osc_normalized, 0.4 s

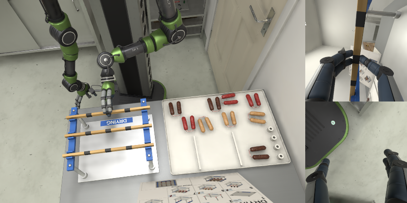R 146 -272 482, 14 -10 -99, 81 -57 17, 126, tips 0 -75 146, 12 74 147, -12 74 147. L 445 77 975, 96 26 5, 5 1 -100, 11, tips 0 14 145, 12 -14 146, -12 -14 146. Base. Camera 845 383 1820, -48 -13 -87, -16 98 -6

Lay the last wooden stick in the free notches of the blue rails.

[-0.002, -0.001, 0.000, 0.000, 0.000, 0.000, -1.00, 0.000, 0.000, 0.000, 0.000, 0.000, 0.000, 0.000, 0.000, 0.000, -0.001, -0.002, -0.007, 0.000, 0.000, 0.000, 1.00, 0.000, 0.000, 0.000, 0.000, 0.000, 0.000, 0.000, 0.000, 0.000, 0.000, 0.000, 0.000]
